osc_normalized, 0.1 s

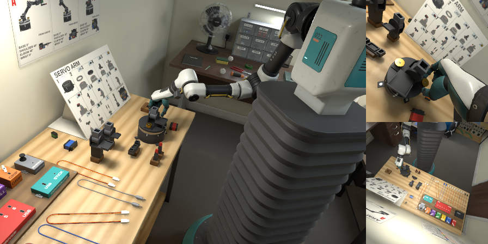R 408 -391 96, 0 -3 -100, 89 -46 2, 16, tips 10 25 124, 20 67 125, 7 44 69, -10 41 63, -21 41 56. Base. Camera 687 617 758, -32 -77 -55, -95 27 17

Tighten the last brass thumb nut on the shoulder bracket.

[0.000, 0.000, 0.000, 0.000, 0.000, 0.000, 0.90, -0.007, 0.014, 0.000, 0.009, -0.015, 0.001, 0.000, 0.000, 0.000, 0.000, 0.000, 0.000, 0.000, 0.000, 0.000, 0.000, 0.000, 0.000]
